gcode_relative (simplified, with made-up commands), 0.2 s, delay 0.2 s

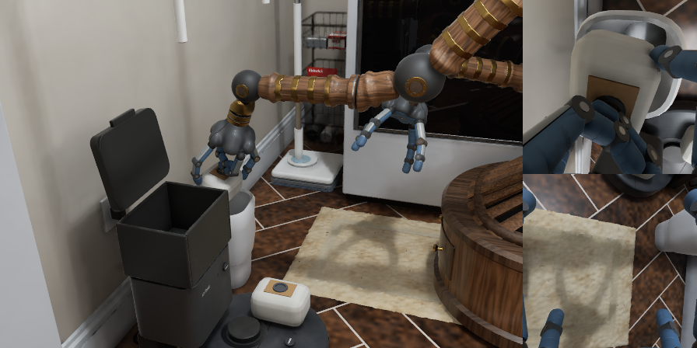R 455 25 380, 27 52 -81, 84 -54 -7, 195, tips 0 -110 179, 109 0 179, 0 109 179, -109 0 179. L 872 190 334, 34 -2 -94, -59 -78 -20, 120, tips 0 71 179, -26 0 110, 0 -69 180, 15 0 140. Camera 240 1444 1013, 34 -83 -44, -93 -36 -4

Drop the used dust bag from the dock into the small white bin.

T2 G91 G1 X0.4 Y0.6 Z-0.2 A0.0 B0.0 C0.0 S105.6
